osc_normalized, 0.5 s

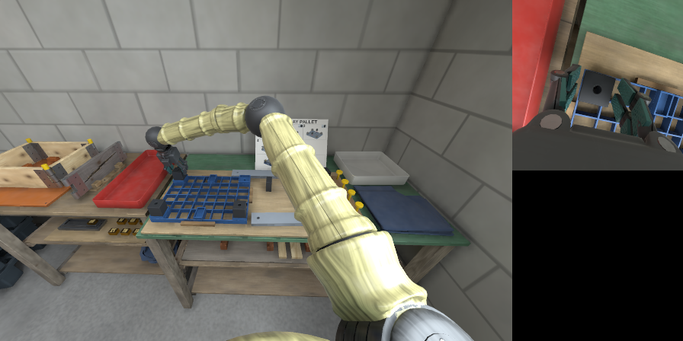R 998 -105 98, 31 -20 -93, -54 -84 0, 65. Base. Head -31 35. Camera 127 -46 627, 70 -42 -57, -52 -86 0

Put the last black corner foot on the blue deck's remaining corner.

[-0.210, -0.385, 0.333, -0.001, -0.004, 0.016, -0.10, 0.000, 0.000, 0.000, 0.000, 0.000]
